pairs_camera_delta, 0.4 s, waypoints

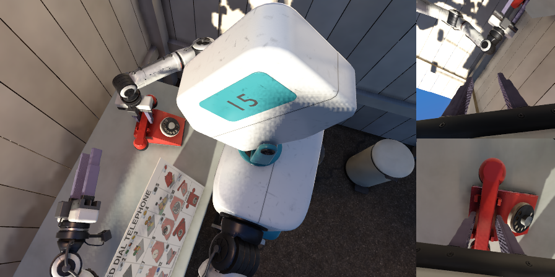R -268 -82 1045, 1 35 94, 99 10 -5, 45. L -308 46 649, 3 -93 38, -72 24 65, 56. Base. Camera 1058, -1 -36 -93

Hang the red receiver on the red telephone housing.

R: position x=-2 y=-44 z=-113 rotation rx=+0.0 ry=-0.1 rz=+0.1 | L: position x=+0 y=+0 z=+0 | base forward=+0 left=+0 turn_left=+0.0
